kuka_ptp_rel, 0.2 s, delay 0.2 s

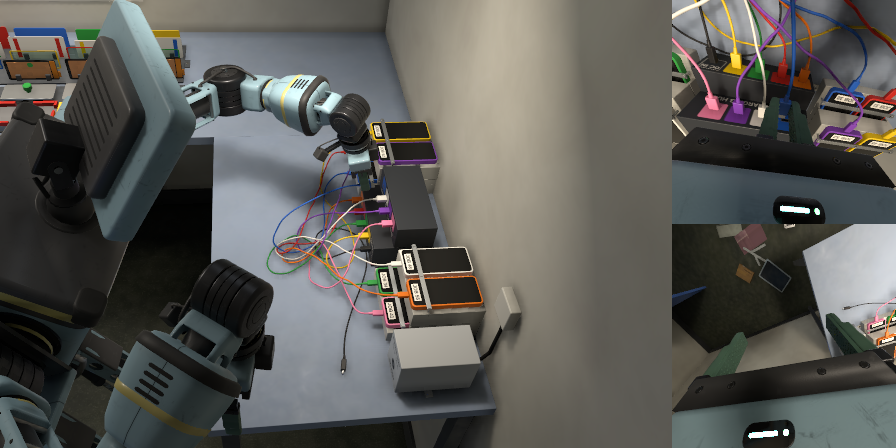R joints 148 48 -83 103 -60 114 -118, 420 -248 382, 0 0 -100, 0 100 0, 110. L joints 104 60 -70 88 75 -87 34, 588 432 132, 25 4 -97, -16 99 0, 15. Torso joints 407. Base. Camera 523 -656 1184, 0 67 -74, 100 7 7

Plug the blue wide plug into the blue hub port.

L: PTP_REL {A1 -0.19, A2 -0.45, A3 -0.04, A4 -1.10, A5 -0.16, A6 0.41, A7 -0.62}
L: GRIP(0.2)
